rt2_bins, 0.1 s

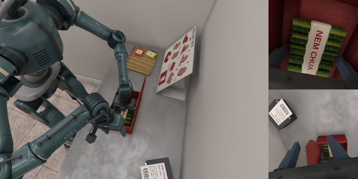R 485 -215 997, 25 1 -97, -97 -5 -25, 64. L 458 1 769, 1 0 -100, 100 2 1, 107. Base. Camera 595 -441 1658, -12 56 -82, 96 27 5

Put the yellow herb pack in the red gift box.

0 128 128 128 128 128 128 107 128 128 137 128 128 128 6 128 128 128
